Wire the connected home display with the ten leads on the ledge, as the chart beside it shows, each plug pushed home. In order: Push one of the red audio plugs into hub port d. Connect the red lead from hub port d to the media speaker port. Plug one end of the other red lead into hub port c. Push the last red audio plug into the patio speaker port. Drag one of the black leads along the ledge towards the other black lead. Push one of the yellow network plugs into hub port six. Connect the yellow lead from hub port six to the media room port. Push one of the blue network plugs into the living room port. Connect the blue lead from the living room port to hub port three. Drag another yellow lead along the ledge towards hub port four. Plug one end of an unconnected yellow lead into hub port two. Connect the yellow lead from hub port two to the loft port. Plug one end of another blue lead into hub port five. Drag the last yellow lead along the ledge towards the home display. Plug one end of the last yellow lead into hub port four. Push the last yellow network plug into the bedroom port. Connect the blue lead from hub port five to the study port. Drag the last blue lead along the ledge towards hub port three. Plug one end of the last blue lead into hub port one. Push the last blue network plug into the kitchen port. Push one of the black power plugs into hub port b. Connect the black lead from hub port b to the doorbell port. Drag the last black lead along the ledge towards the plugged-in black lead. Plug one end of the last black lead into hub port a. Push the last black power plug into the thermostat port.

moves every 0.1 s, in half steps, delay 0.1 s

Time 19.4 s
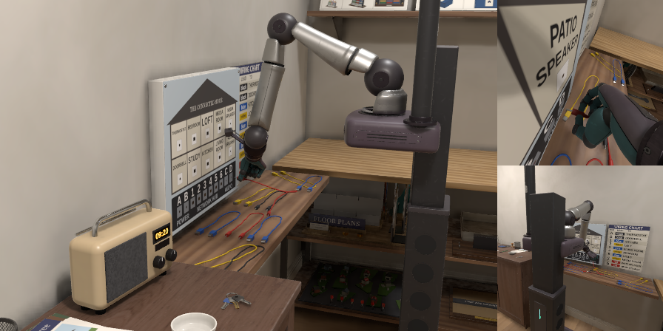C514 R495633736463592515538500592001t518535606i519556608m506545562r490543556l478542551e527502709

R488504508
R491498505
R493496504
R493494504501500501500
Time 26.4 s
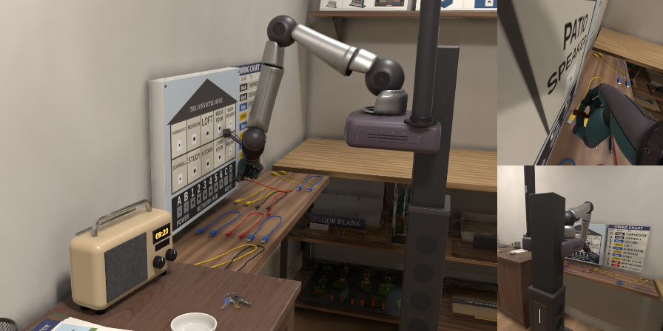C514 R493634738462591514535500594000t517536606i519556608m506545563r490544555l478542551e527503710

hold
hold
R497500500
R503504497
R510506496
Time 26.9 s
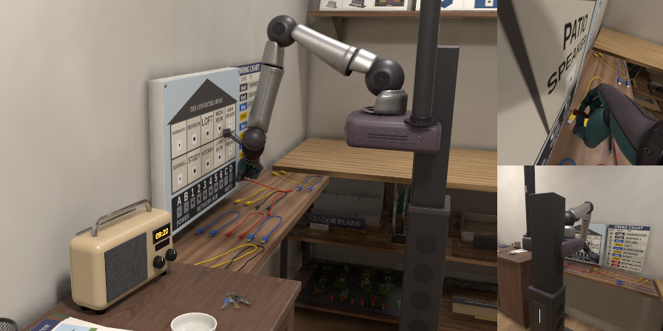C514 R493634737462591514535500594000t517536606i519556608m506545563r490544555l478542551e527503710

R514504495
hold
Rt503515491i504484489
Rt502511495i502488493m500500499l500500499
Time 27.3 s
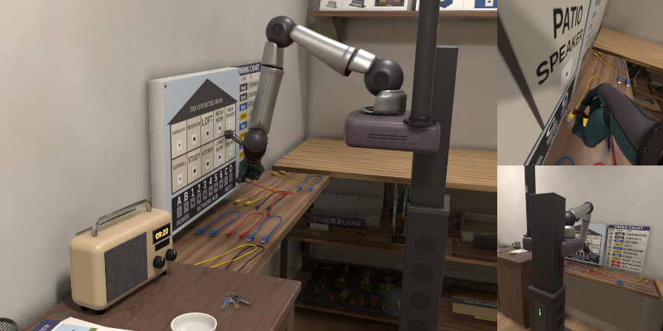C514 R494634737462591514535500594000t518535606i519556608m506545563r490544555l478542551e526503710

R503500500t502508496i502491494
Rl501500500
Ri500490493
hold
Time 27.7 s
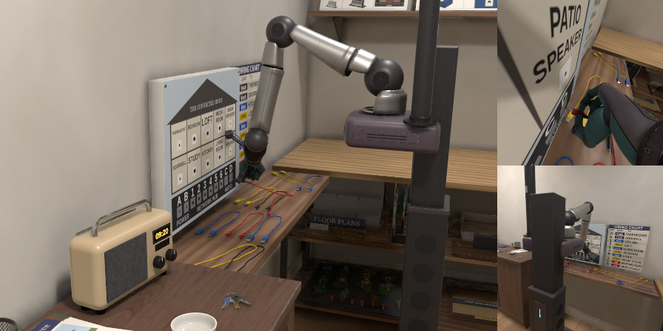C514 R494635737462591514535500594001t519535606i520556608m506545562r490544555l478542550e526503710

hold
hold
hold
hold
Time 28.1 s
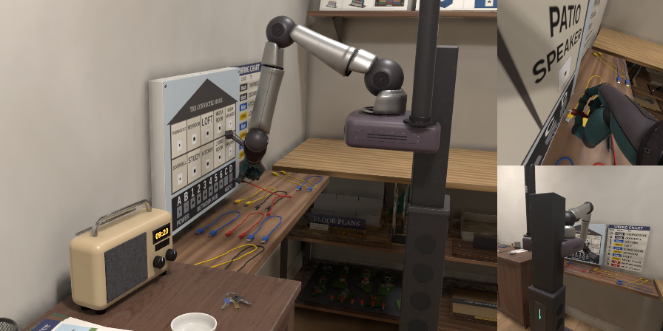C514 R494635737462591514535500594001t519534606i522556608m506545562r490544555l478542550e526503710

hold
hold
hold
R500494500500508500500
R499490499499514501500
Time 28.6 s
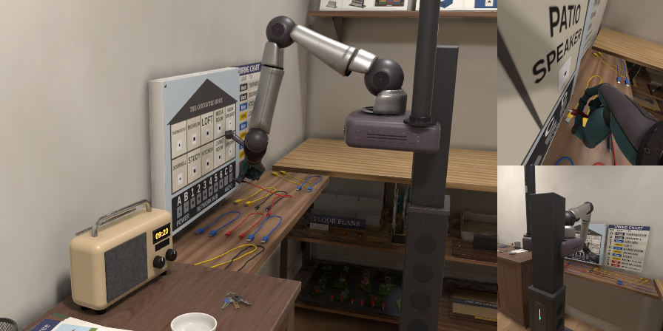C514 R494634737462591514536500593001t519534606i522556608m506545562r490544555l478542550e526503710

R497490497499514501500
hold
hold
hold
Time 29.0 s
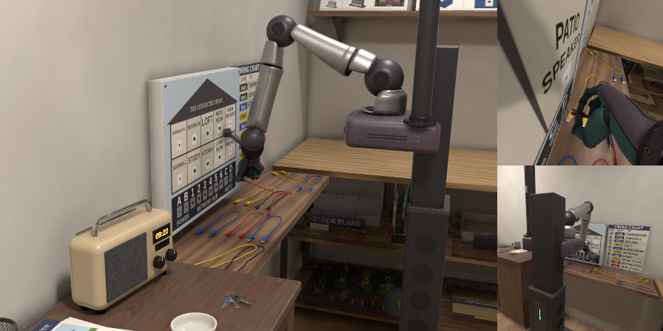C514 R494633736462591516541501591001t519534606i522556608m506545562r490544555l478542550e527503709

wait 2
R503500500503502497500t502510496m500500501
R503500500507502496500
R501500501
R497498503
R494496502501500499500
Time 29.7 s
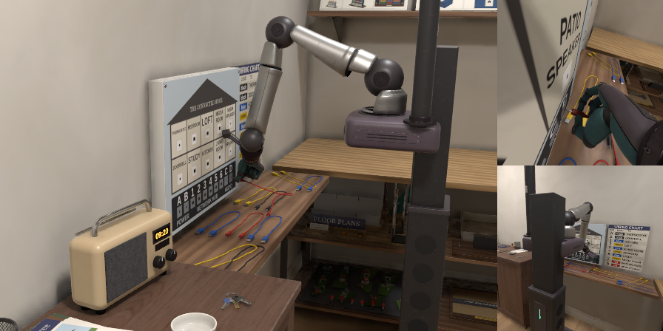C514 R494634737464591519542498591001t519534607i522556608m506545563r490544555l478542550e526504708

R493496504
R493494504
R493492504501500499500t503510495i499490494
hold
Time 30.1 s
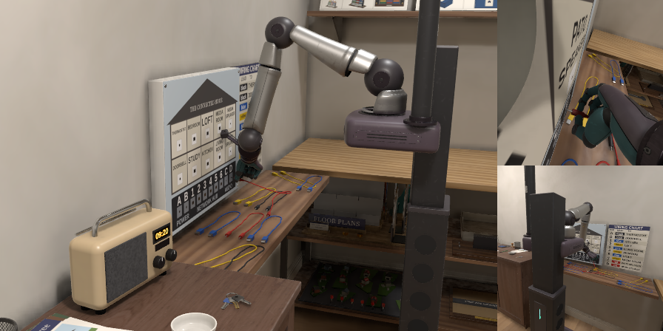C514 R492633737465592519542497591001t518534607i521556608m506545563r490544555l478542550e526504708

Rt504512494i500489493
R498496504501500501500t504514493
Rt504516491i502486491
Rt504518489i500482486
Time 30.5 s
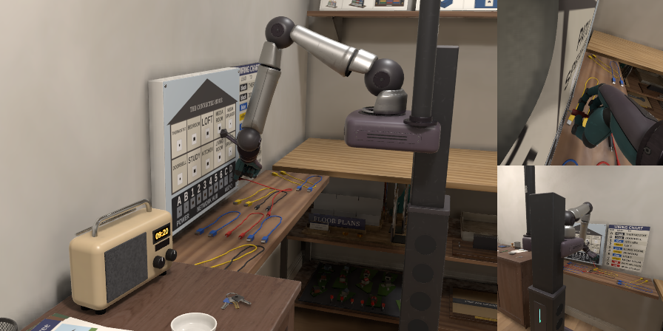C514 R492633737465592520542496591001t519534607i524556609m506545563r490544555l478542550e526504708

Rt504520488i500481485
Rt505521487i503482487
Ri504483487
hold
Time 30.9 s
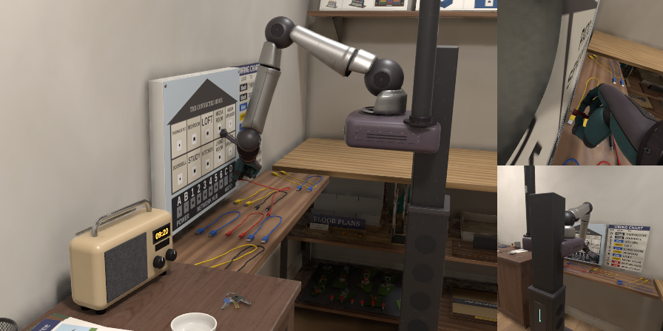C514 R491633737465592520541496591001t518535606i519555608m506545563r490544555l478542550e526504708

hold
hold
hold
R498496504503500503500
R495496507502500506500
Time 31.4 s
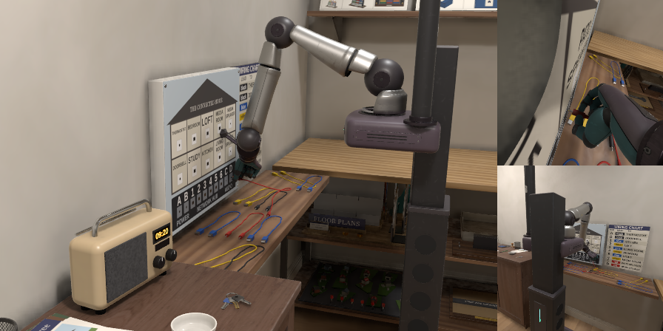C514 R491633737465592520541496591001t518535606i519555608m506545563r490544555l478542550e526504708

R493496507505500509500
R488496508504500510500
R488496508505500509500
R485496508504500510500
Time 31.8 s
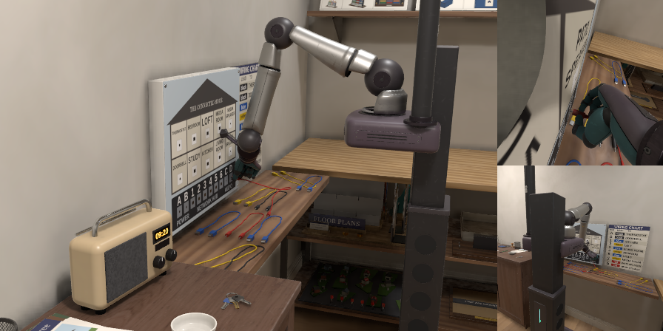C514 R491633737461590522541496591000t518535606i519555608m506545563r490544555l478542550e525505707

R485496508506500510500
R483496507505500512500
R481494509505500512500
R478494509504500510500
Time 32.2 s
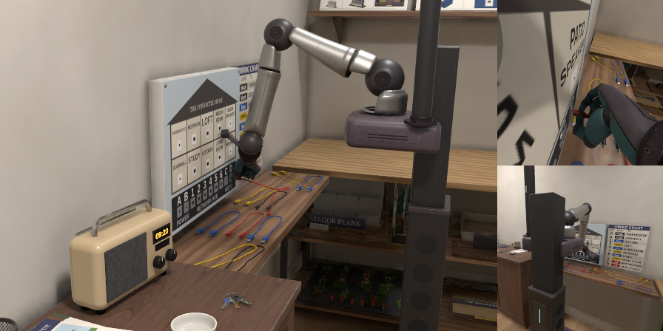C514 R490632738457587524541495591000t517535606i519556608m506545563r490544555l478542550e524506706

R481494509504500507500t503520488i504481487
R487496506
hold
hold
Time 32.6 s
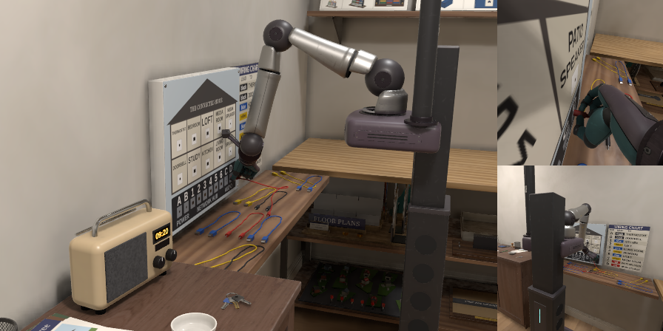C514 R488632738454585526541495591000t515535606i519556608m506545563r490544555l478542550e524507705

hold
R497498503
R501498501t504515492i503485490
R503498500t501505497i501494497
Rt500499500i500501500
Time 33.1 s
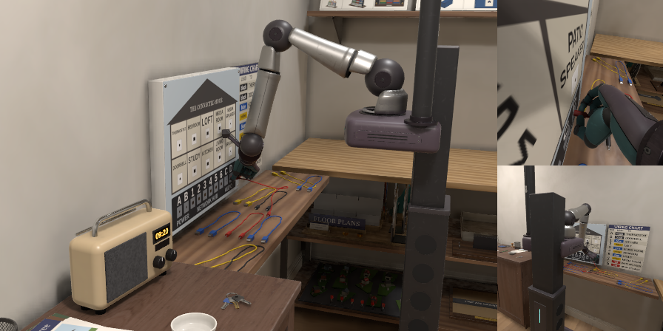C514 R488632738454585526541495591000t515535606i519556609m506545563r490544555l478542550e524506705

Rt500497500i500503500
Rt500495500i500505500
Rt501492502i499508499m500499505r500498504l500498504
Rt502496500m500498507r500499503l500499503
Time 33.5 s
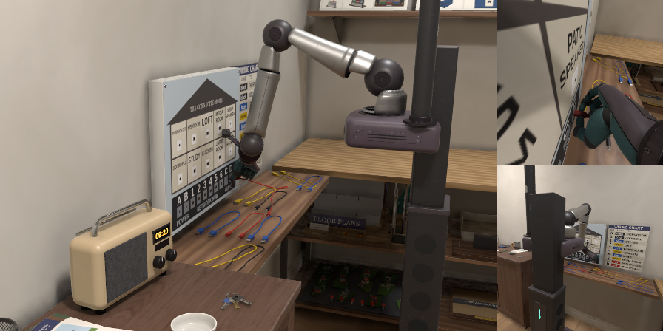C514 R488632738454585526541495591007t515531606i519560609m506545563r490544555l478542550e524506705

Rt502500500i499503499m500498507r500499505l501498505
Rm500500506r500499503l500499502
Ri500499500m500500505r500497504l500500502
Rr500498504l500500502
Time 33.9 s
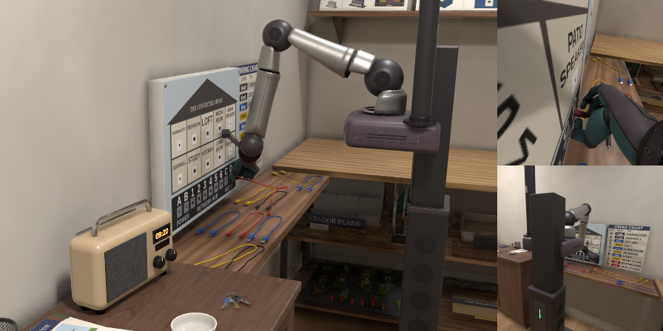C514 R488632738454585526541495591010t517529606i518565608m506543572r490542561l478540555e524506705

Rr500499504
Rr500500502
Rr500500502l500500502
hold
R506494500
R511484498500498500500l501500501
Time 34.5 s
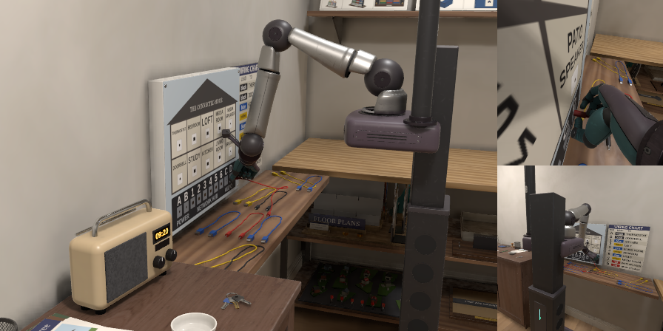C514 R488632738454585526541495591009t517530606i518565608m506543574r490540566l478540559e524506705

R520472493500494500500l501499501
R529464490499488499500
R532460488499480499500t500498500i500502500
R532462491499472499500
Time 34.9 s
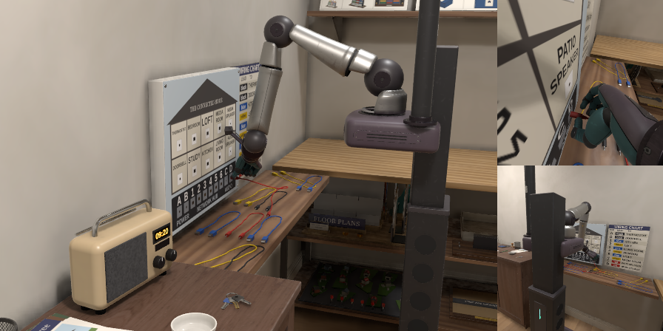C514 R491628737453585524537495593009t517530606i518565608m506543574r490540566l479539560e526500704

R529470490499464499500
R527478492497458497500
R524486494497454497500
R522490494496452496500
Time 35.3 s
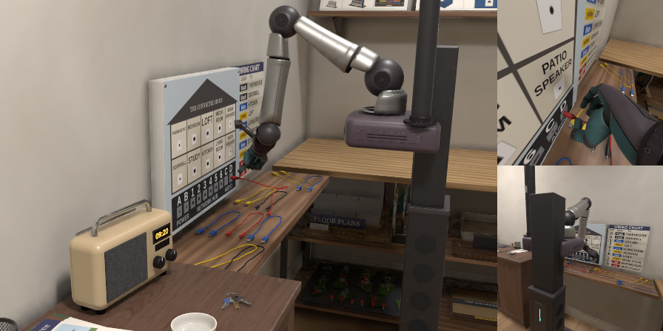C514 R496623735450586513517495598012t517528606i518566608m506543574r490540566l479539560e530494706

R522496494497452497500
R522500494497452497500
R524506494499452496500
R524510494499450496500
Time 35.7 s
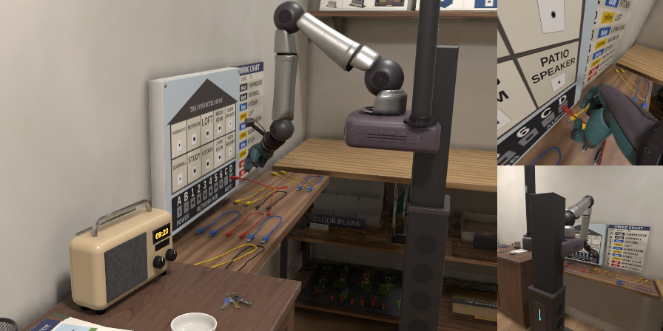C514 R499622733451587498489497599012t517528606i518566608m506543574r490540566l479539560e533493712

R524512494499450496500
R526516493499450496500
R525516492500452497500
R526518490500452497500
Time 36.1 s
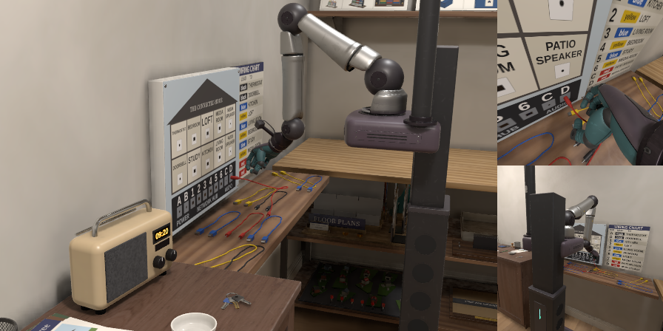C514 R503625731456589484462498592012t517528606i518566608m506543574r490540566l479539560e537494721

R526520487501452499500
R526520485501450499500
R525520483501450499500
R524520482500450497500
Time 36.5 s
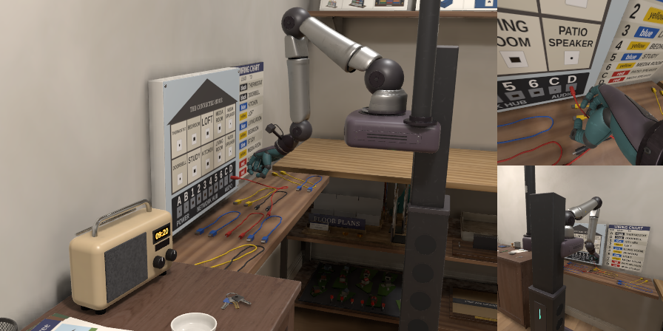C514 R507628729464589474437498578012t517528606i518566608m506543574r490540566l479539560e540497728

R525520480500452497500
R528520480500452497500
R531520481503452497500
R532520482503452497500
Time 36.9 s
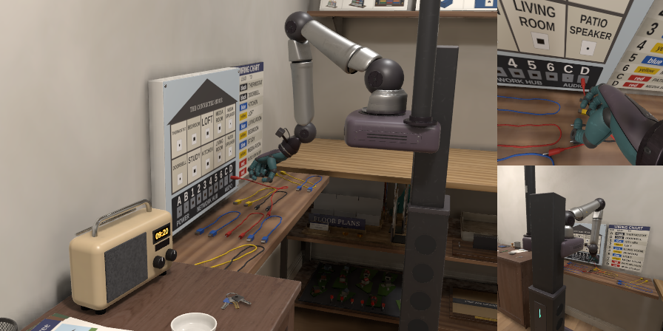C514 R512632725476590465416499554012t517528606i518566608m506543574r490540566l479539560e543500734

R534522481503454497500
R532522482503456497500
R528528480503462497500
R524534479503470497500
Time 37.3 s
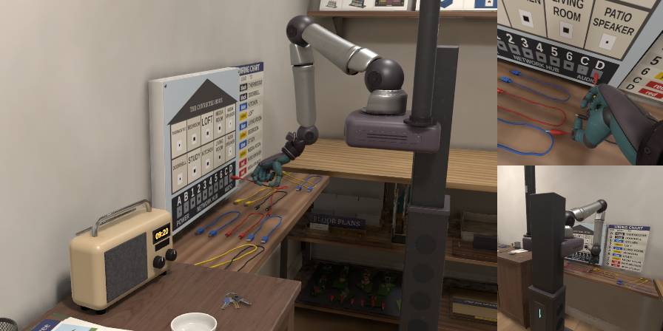C514 R517636721487591461405499531012t517528606i518566608m506543574r490540566l479539560e544504736

R517538480503478497500
R510536481501486499500
R504528486
hold
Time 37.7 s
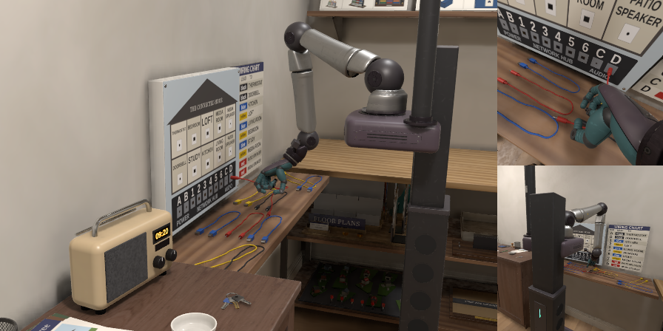C514 R519642719492592461402500521012t517528606i518566608m506543574r490540566l479539560e541510737

hold
hold
hold
R499510487500498500500
R496524474500494500500
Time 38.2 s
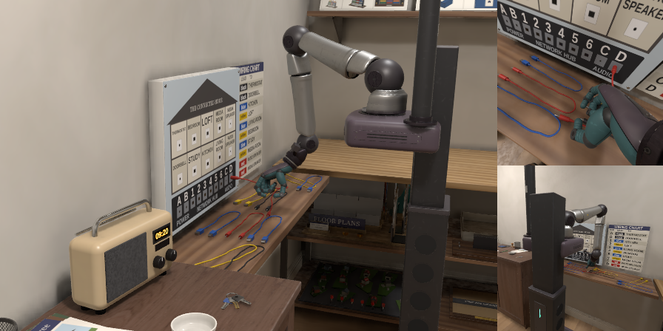C514 R519643718492592461402500521012t517528606i518566608m506543574r490540566l479539560e541511737

R495542464
R493552466501494501500
R497554473
R498546483
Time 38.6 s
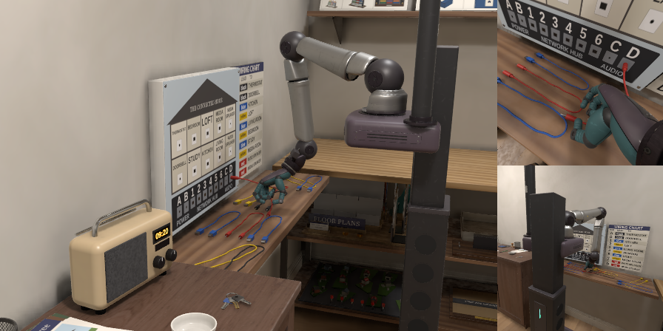C514 R518651712493592461402500517012t517528606i518566608m506543574r490540566l479539560e537519736

R500534492500498500500
R502524496
R501516499
R501510499
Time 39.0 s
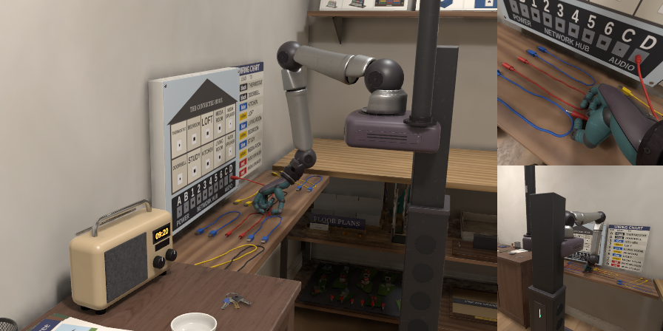C514 R518656711493592461401500517012t517528606i518566608m506543574r490540566l479539560e536524736

hold
hold
hold
Ri499501502
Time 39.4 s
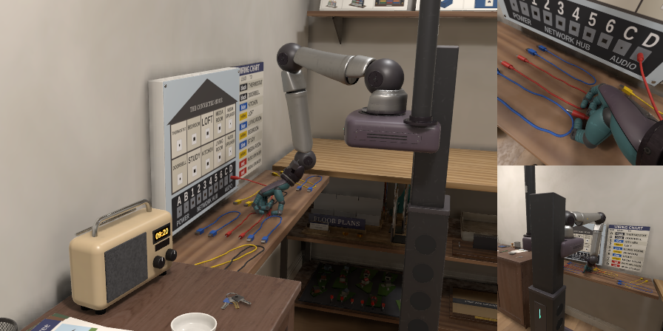C514 R518657711493592461401499517012t517528606i518566607m506543574r490540566l479539560e536525736

Rt500505500i500496501
hold
R504502499i500499501
R504500499t500502500i499502501
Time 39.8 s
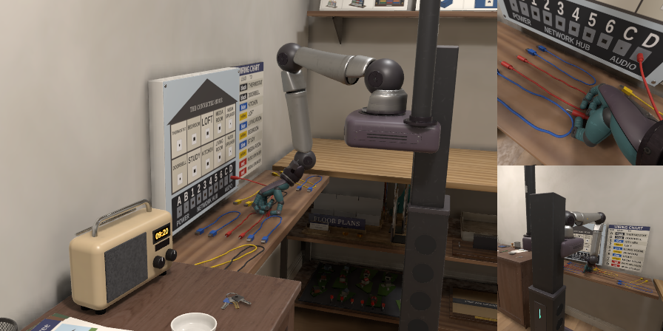C514 R517657711493592461401499517006t517532606i518564607m506543574r490540566l479539560e536525736

hold
Rt500498500i500500501
Rt500499499i500497500m500500499r500501499l500500499
Rt500502500i500496501m500501500r500501500l500501500
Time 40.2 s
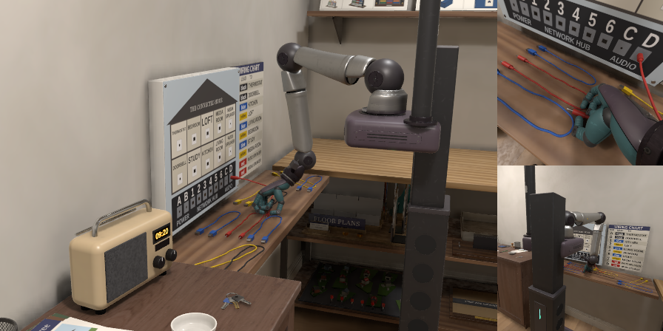C514 R518657711493592461401500517007t517532606i518564607m506543574r490540566l479539559e536524736

Rt500504500i500496501l500501500
Ri500496501m500500501l500500501
Ri500496500
Rt500501500i500495500
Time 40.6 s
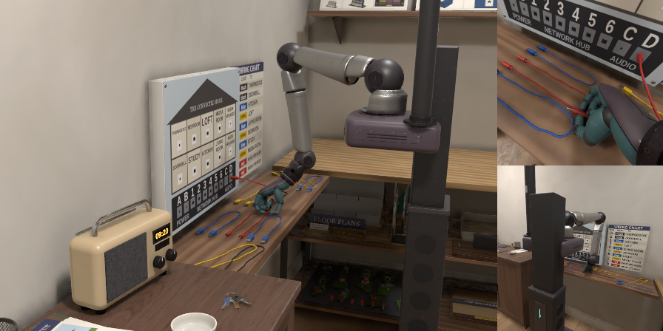C514 R517657711493592461401499517001t517536606i518560608m507543574r490541566l479539560e536524736

Rt500497500
Rt500499499i500499499l500500499
Rt501503498i501497498m500500498r500500498l500500498
R504500499t501507497i501495498m500500497r500500497l501500497
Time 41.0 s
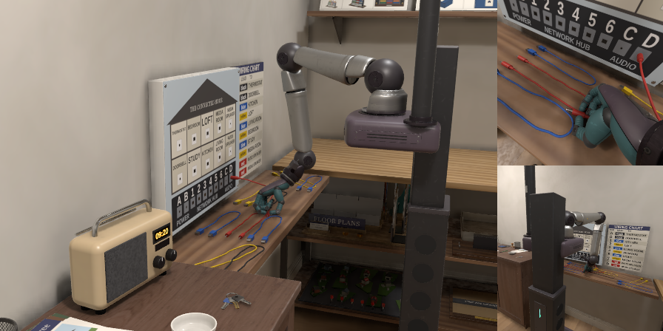C514 R518657711493592461401500517001t518535606i519558607m507543573r490541565l478539559e536525736

Rm500500497
Rm500500497r500500497l501501497
Rm500500497r500500497
Ri501494498m500500497l500500498
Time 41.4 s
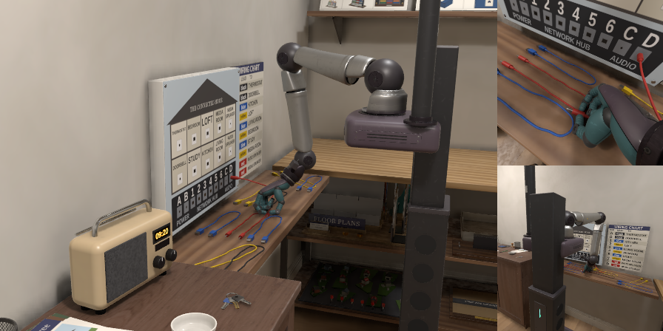C514 R518657711493592461401500517000t518536606i519558607m507543570r490541562l479540556e536524736

Rt500505498m500500497r500500497l500500498
hold
Ri501494497m500500497r500501497l500501498
hold
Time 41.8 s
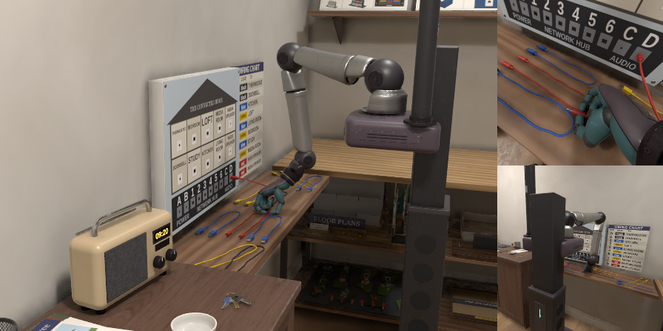C514 R518657711493592461401500517000t518536606i519558608m507543567r490541559l479540553e536524736

Rt501506497m500500497r500501498l500501498
hold
R501496499t501510495i502491495m500501499r499501499
R501490499t502516491i503485491
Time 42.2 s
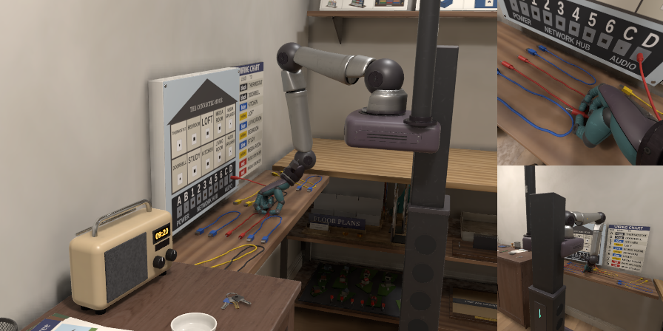C514 R518657711493592461401500517000t518536606i519558608m507544564r490542557l478541552e536524736

R501480499500502500500t502519489i503482489
R501466501500506500500t501514492i502486491m500501499r500501499l500501499
R500456503500512500500t501509495i502490494m500501498
R497448508500520500500i502491495r500501499
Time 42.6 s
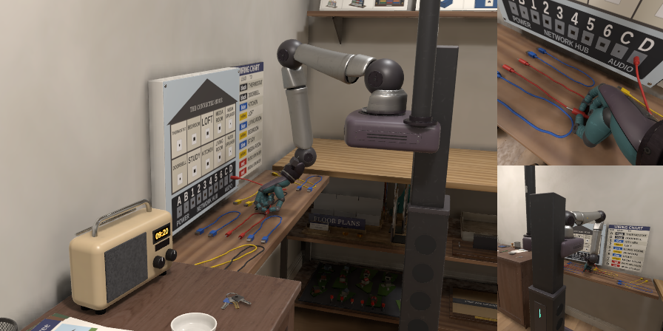C514 R518651711492592462402500521000t518536606i518557608m507545562r490543556l478542551e537520736

R495444510500528500500
R495440512500534500500
R494440514500540500500
R492438515500544500500
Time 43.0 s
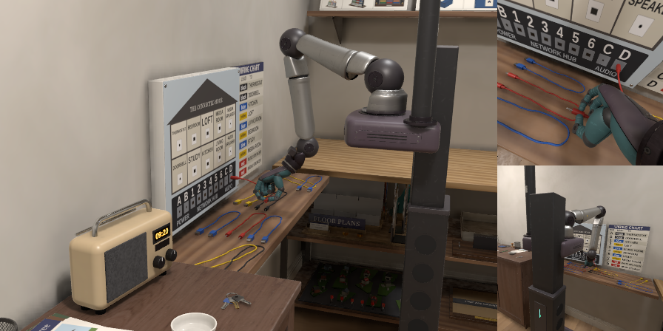C514 R516642713486592463407500537000t518536606i519557608m507545562r490543556l478542551e539510734

R491438516500548500500
R491436516501550501500
R491436516501550501500
R491436516500550500500m500500501
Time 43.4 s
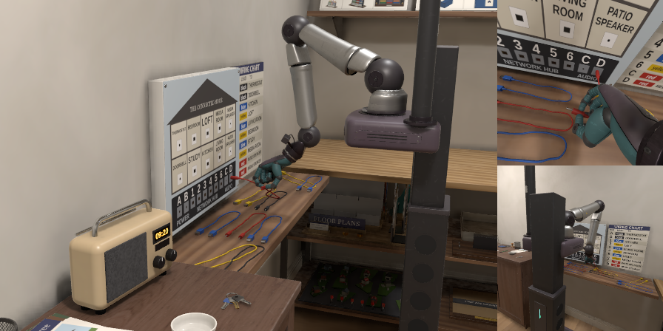C514 R514631717474592470423500564000t518536606i519557608m507545562r490543556l478542551e540500730

R489436518501550499500
R488434516500550500500i501490494
R488432516500550500500
R488432516500550500500t501512493i502488493
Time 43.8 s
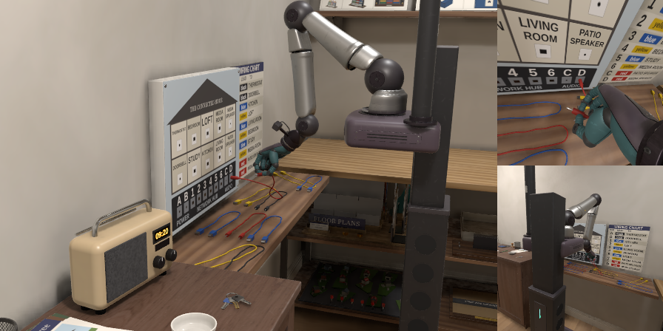C514 R512621720468592477442500582000t518536606i518557608m507545563r490543556l478542551e541488721

R488432516500550500500t501514492i503487492
R488432516500550500500t501516490i503485490
R488432516500550500500t502518489i504483489
R488432516500550500500t502520487i504482487
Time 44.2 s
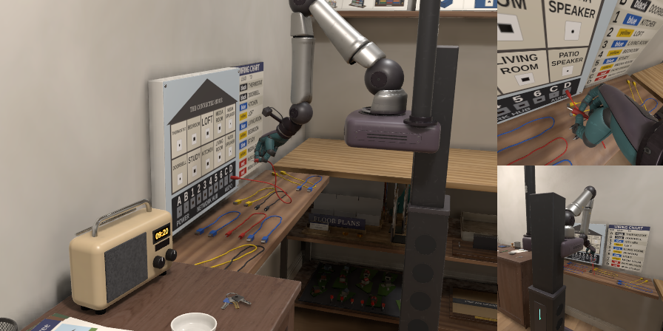C514 R509610723463592487468500595000t518536606i519557608m507545563r490543556l478542551e545476709

R486432515500550500500
R486432515501550501500
R485432513501550501500
R482432516501550501500
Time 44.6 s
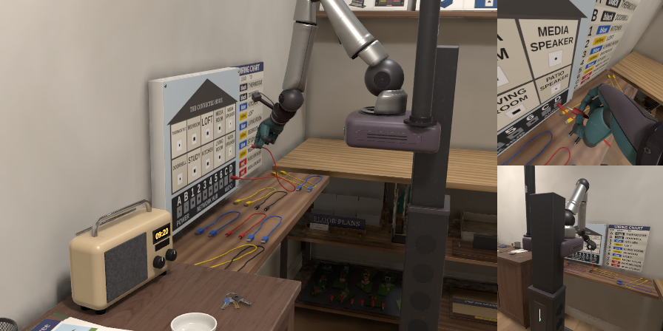C514 R506598726460592499497499600000t518537606i519557608m507545563r490543556l478542551e550467695

R481434517500548503500
R478440517500544503500
R473448518500540503500
R466458519501532501500t502516490i503484490
